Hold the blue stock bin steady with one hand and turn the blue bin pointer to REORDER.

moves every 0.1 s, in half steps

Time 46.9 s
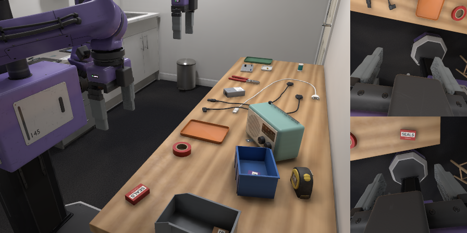C528 R464574388500600500457500410094e388536357 L507548492500600500457500410094e428519499

R500500500500500500494 L500500500500500500488
R514504497499498494500 L510508488498506496500
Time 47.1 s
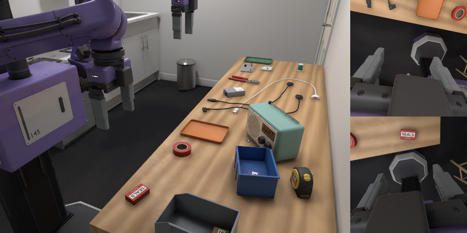C528 R464574387500600500457500410088e388536357 L507548492500600500457500410082e428519499

R538508496495496485493 L525518470494516492481
R570516492492494475500 L548536445491526487500
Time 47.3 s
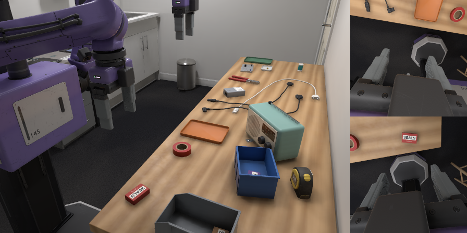C528 R467574387504600499458501409082e388536357 L509549490502600498453500412071e428519499

R599522488490492467494 L566552422487532484488
R616528486488490463500 L580566409486536480500
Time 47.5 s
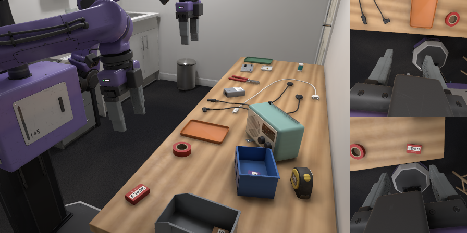C528 R475576386513599496460502408076e391537357 L515553484506600495445499416059e430520498

R627530486488488459493 L585572402485538479488
R627532486488488459500 L584576400485540479500
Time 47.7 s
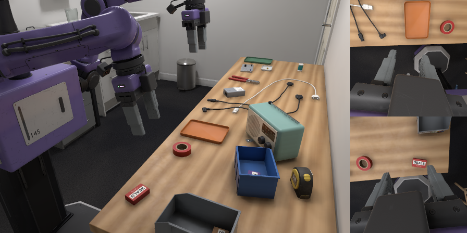C528 R485579385523597494463503407069e394540358 L521559476511599490437499423047e434521497

R627532486487488457494 L582580401485540479489
R627534486488490459500 L581584403485538479500
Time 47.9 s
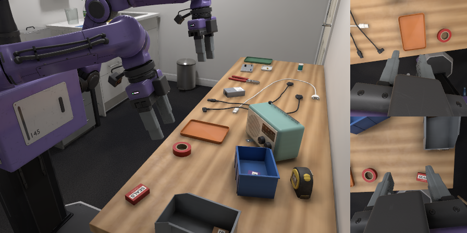C528 R494581384534594491466504406063e398543359 L528565468514598485429500430036e438523495

R628536487487490457494 L580586404484538477488
R625536486487490457500 L577590408484538477500e552534474
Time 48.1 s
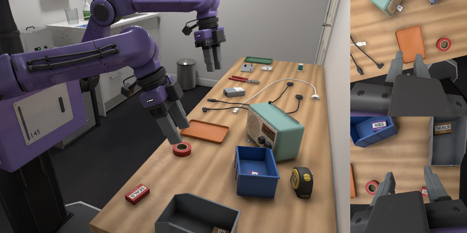C528 R505584383544589489469504405057e402546360 L534572461518596479422501438024e442525493

R625538486487488457494 L573592410484540477488
R622540488487488457500 L571596410484540477500
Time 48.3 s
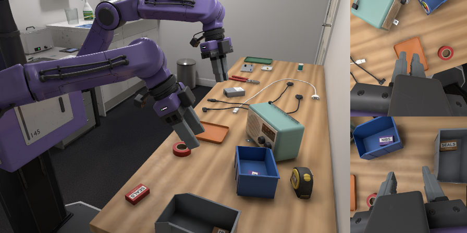C528 R514587382553584488472504404051e405549360 L540579454521594473416504446012e446528491

R622544488488488459493 L569600414484540477488
R620546489488488459500 L568606417485538479500
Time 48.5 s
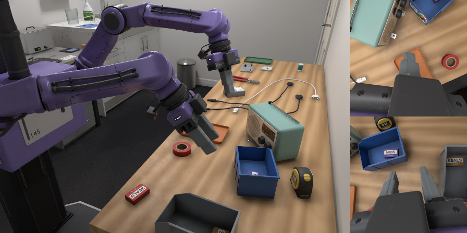C528 R524591381562577487476504403044e409554361 L545587447523592467411507456000e451532490

R618550490488488459500 L563610421485538479500
R609550490487490457500 L557608427485538479500
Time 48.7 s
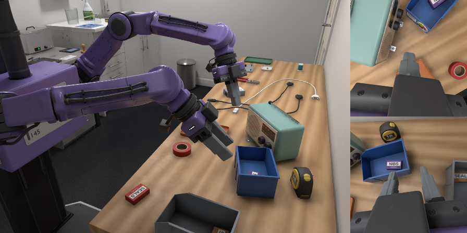C528 R533595380571570487479503402044e413559363 L550596441524589461407510465000e456537489

R600550490486490458500 L552602434484538477500
R584544494487490462500 L542590445485536479500
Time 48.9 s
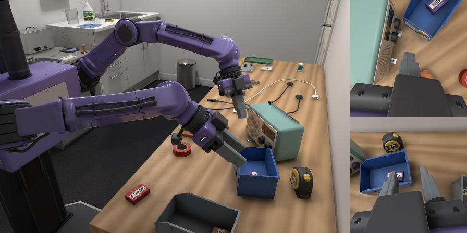C528 R541599379578561487482502402044e416564365 L554604436525586455404514474000e461542489

R567538495490490467500 L532572457487530482500
R546526497493494477500 L521550471491520487500
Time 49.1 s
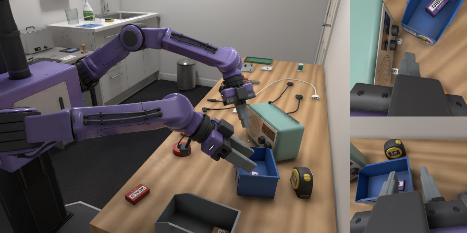C528 R546602379583554487484501401044e418569366 L557610433525583450403518482000e465547489

hold
hold
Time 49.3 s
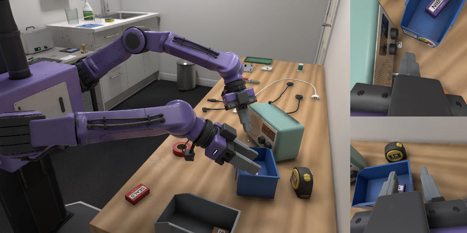C528 R548603379585551487485500401044e419571367 L558612431525582449403520484000e467550489

hold
hold
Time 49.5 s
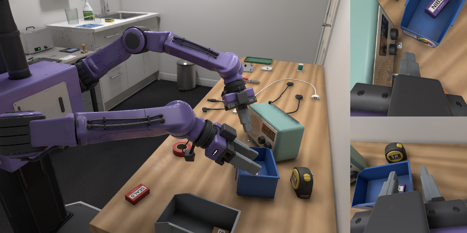C528 R548603379585550487485500401044e419571367 L558612431525582449403520484000e467550490

hold
R500504500 L500504500
R504518498 L499516494500502500500
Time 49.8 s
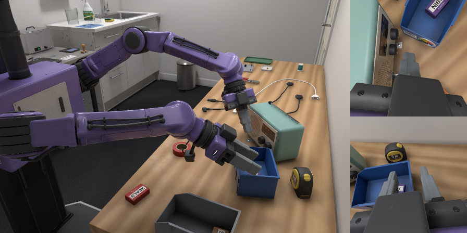C528 R548603379585550487485500401044e419571367 L558612431525582449403520484000e467550490

R508534498 L497530486
R513546498 L498544479
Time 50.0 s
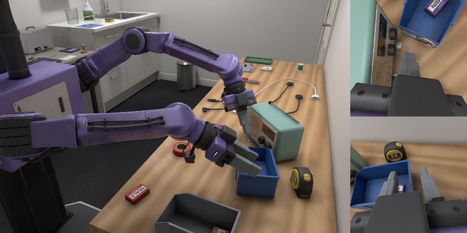C528 R548605379585550487485500401044e420572368 L557614431525582448403520485000e468551489

R515546499 L499550476
R513536498500502500500 L499550476500502500500
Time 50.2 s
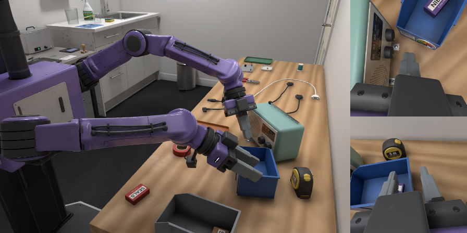C528 R550609379585550487485500401044e421575369 L558618429525582448403520485000e468553488

R508524498500502500460 L497546477
R504514500500502500460 L497538481
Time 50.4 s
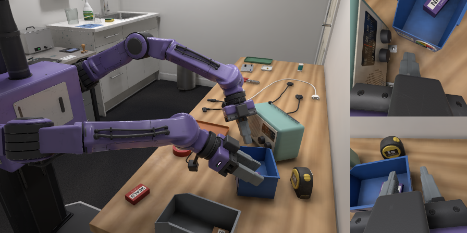C528 R551611379585550487485500401044e421576370 L557621427524582448403520486000e469555487

R502506499500500500460 L499530485
R501502497500500500486 L500518491
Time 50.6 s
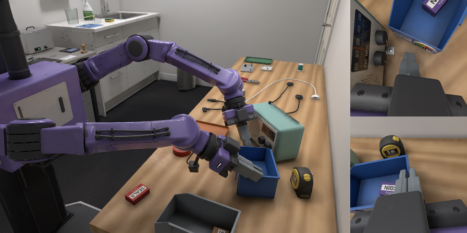C528 R551612379585550486484500401005e422577370 L557624425524582448403520486000e470556486

L500510496
hold
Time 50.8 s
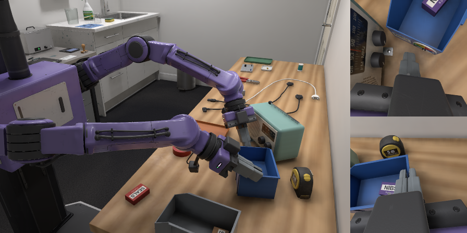C528 R551612379585550487485500401005e422577370 L557625425524582448403520486000e470557486

hold
R500502500
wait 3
L501504488
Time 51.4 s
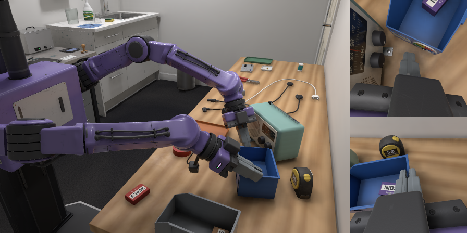C528 R551612378585550487485500401005e422577370 L557625425524582448403520486000e470557486

L501506479
L501508475
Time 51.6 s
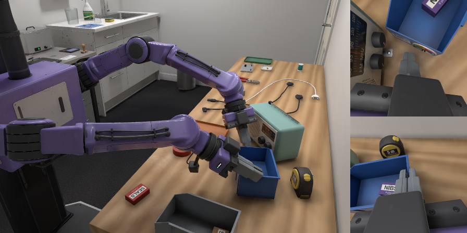C528 R551612378585550487485500401005e422577370 L557626424524582448403520486000e470558485

L501506479
hold
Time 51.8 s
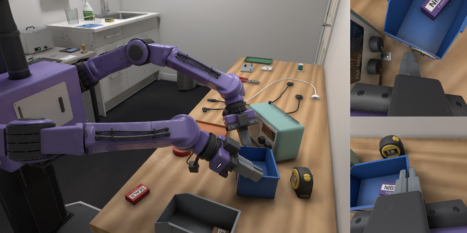C528 R551612378585550487485500401005e422577370 L557626422524582448403520486000e470559484

L501498493
L503492496
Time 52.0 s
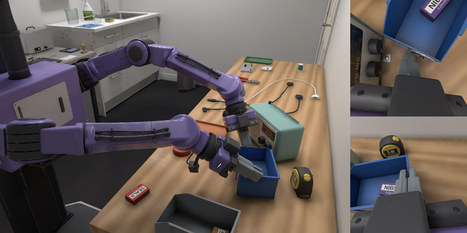C528 R551612378585550487485500401005e422577370 L558626421524582448403520486000e470559483

L504486498
L504484498
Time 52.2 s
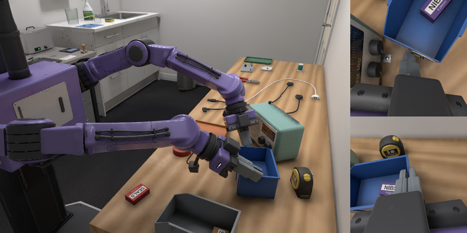C528 R551612378585550487484500401005e422577370 L558626421524582448403520486000e470559483

L502482499
L497482499
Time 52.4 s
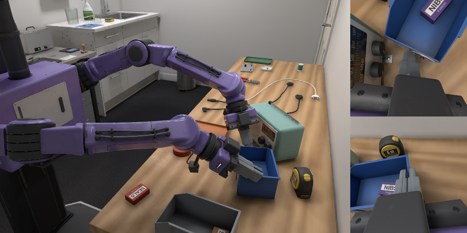C528 R551612378585550486484500401005e422577370 L558624421524582448403520486000e470559483

L494482501
L491482500
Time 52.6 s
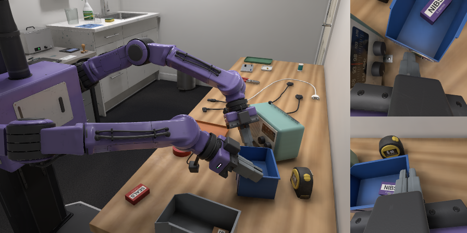C528 R551612378585550486484500401005e422577370 L558623421525582448403520486000e470558483

L487484502
L487488502
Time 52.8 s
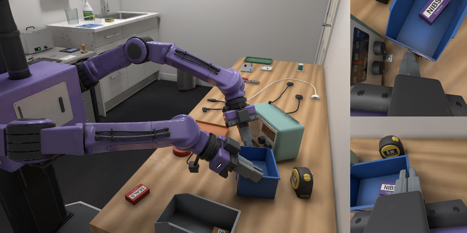C528 R551612378585550486484500401005e422577370 L557622421525582448403520486000e469557484

L483490502e488476499
L483494502
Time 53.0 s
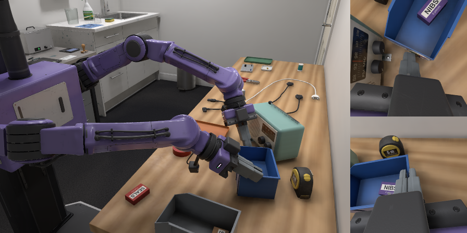C528 R551612378585550487484500401005e422577370 L556621421525582448403520486000e468555484

L483498502
L483500502
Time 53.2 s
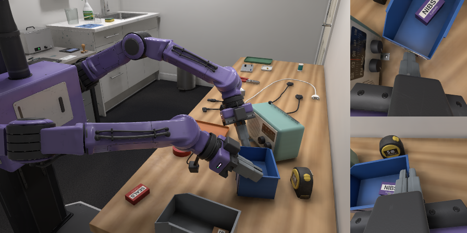C528 R551612378585550487485500401005e422577370 L554620421525582448403520486000e467553484

L486502503
L489504501
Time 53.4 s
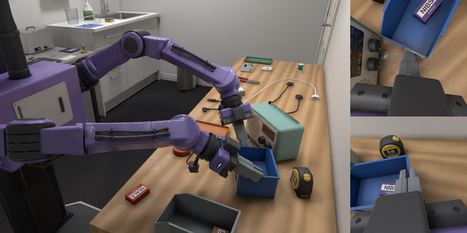C528 R551612378585550487485500401005e422577370 L553621422525582448403520486000e467552484

L494504501
L498502505
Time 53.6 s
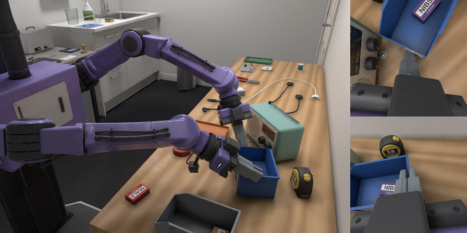C528 R551612379585550487485500401005e422577370 L553621422525582448403520486000e466551484

L501498511
L509484527
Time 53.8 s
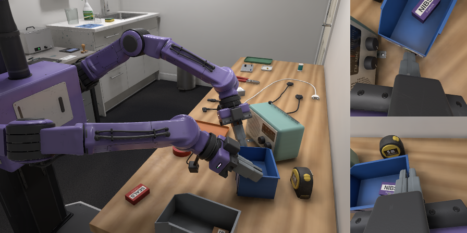C528 R551612379585550487485500401005e422577370 L552621422525582448403520486000e466551485

L516466541
L525450550
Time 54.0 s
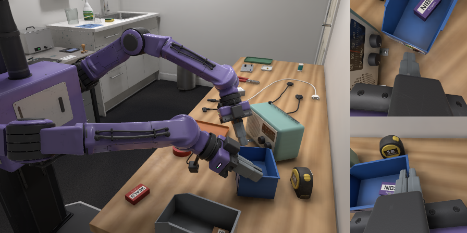C528 R551612379585550487485500401005e422577370 L553619425524582448403520486000e466550486

L529444548
L524456535
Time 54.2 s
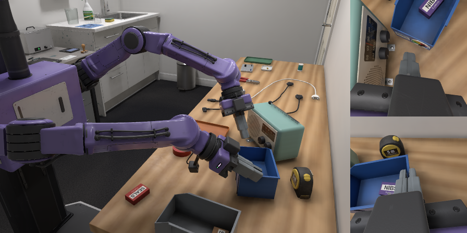C528 R551612379585550487485500401005e422577370 L555614429525582448403520486000e467549489

hold
hold
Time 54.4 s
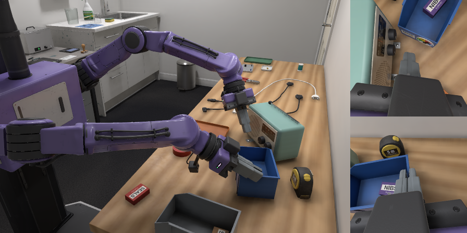C528 R551612379585550487485500401005e422577370 L557612431524582448403520486000e467550490

hold
hold
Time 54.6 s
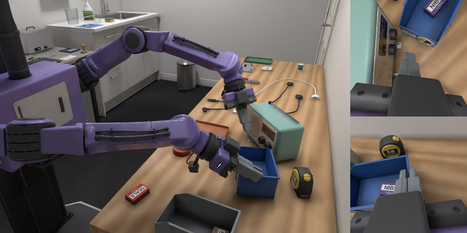C528 R551612379585550487485500401005e422577370 L557611431524582448403520486000e467550490

R500502500500500500529 L497474504
R500500500500500500539 L496446509500500500530
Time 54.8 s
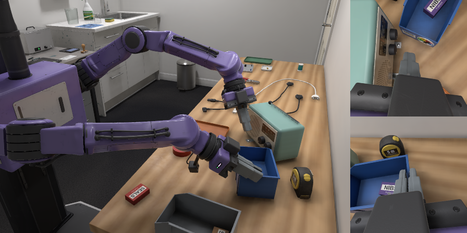C528 R551612379585551487485500401022e422577370 L557610431524582448403520486000e467550490

R497494499 L495416516
R494480501 L490402521500500500540
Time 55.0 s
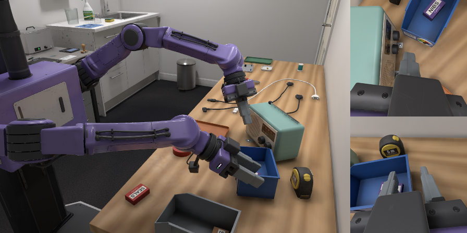C528 R551612379585551487485500401044e422577370 L557603433525582448403520486000e466547491

R485460501 L488396524500500500540
R478444504499500498516 L486396525500500500540
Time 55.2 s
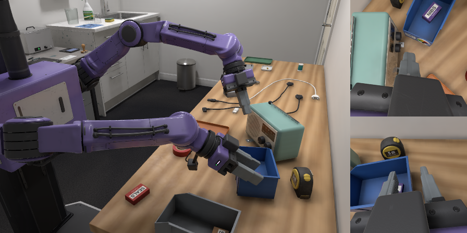C528 R550609379585550487485500401058e421576369 L556595435525582448403520486003e464545492

R473432504 L489410523500500500540
R471428505 L489428519500500500540
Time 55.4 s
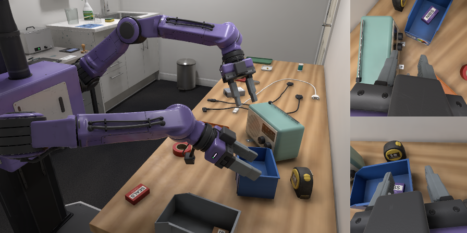C528 R547603379586550486484500401060e419572367 L555588437525582448403520486054e463542494

R473434504 L493456513501500502520
R477444503 L496476506
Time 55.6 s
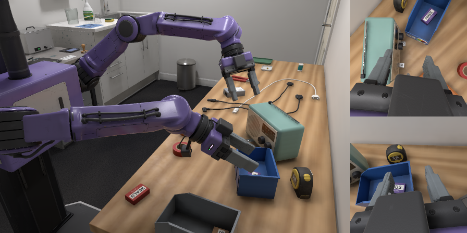C528 R545598379586550486485500401060e418568366 L554584438525582448403520486060e462541494

R486462503
hold
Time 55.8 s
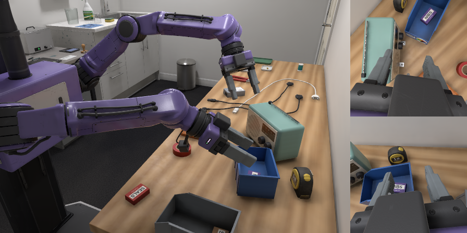C528 R544595379586550486485500401060e416565364 L554583438524582448403520486060e462541494

hold
hold
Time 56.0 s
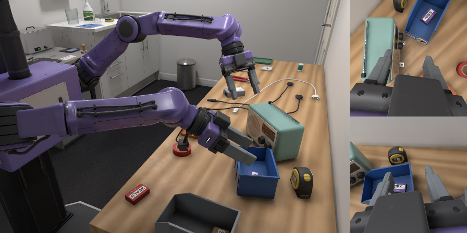C528 R544595379586550487485500401060e416565364 L554584438524582448403519486060e462541494

hold
hold
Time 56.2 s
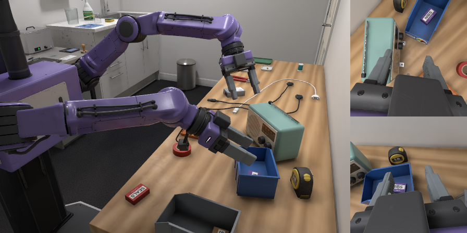C528 R544594380586550487485500401060e416565364 L554584438524582448403519486060e462541494

hold
hold
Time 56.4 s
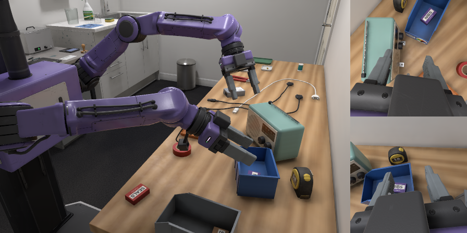C528 R544594380586550487485500401060e416565364 L554584438524582448403519486060e462541494

hold
hold
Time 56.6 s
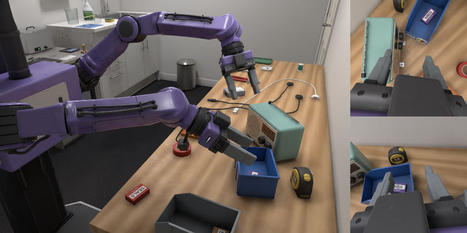C528 R544594380586550487485500401060e416565364 L554584438524582448403519486060e462541494

done
